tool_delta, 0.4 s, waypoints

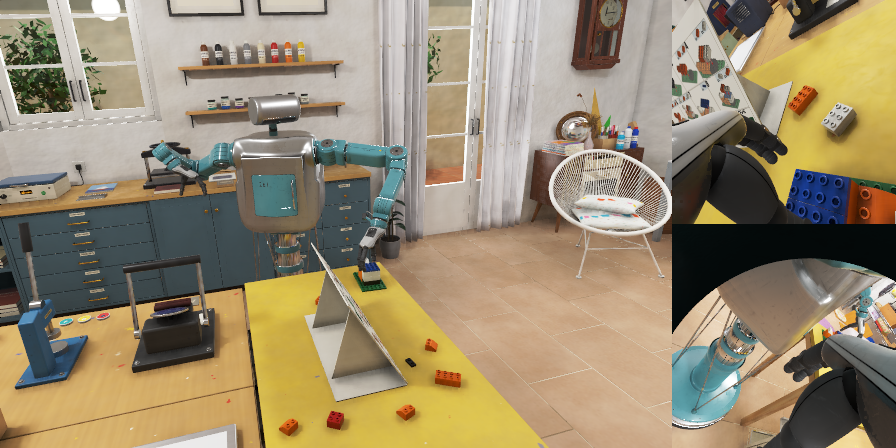R -688 465 1881, 0 100 -1, 99 0 -13, 96, tips 15 -12 123, 21 106 124, 4 106 125. L 90 662 1448, 0 100 1, 54 0 84, 83, tips 15 2 125, 21 -95 126, 4 -96 125. Base. Camera 756, -2 33 95, 100 5 0

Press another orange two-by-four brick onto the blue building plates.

R500500500t500500500i500500500 L540384513500499487465t500481500i500518500m500519500 B500500500
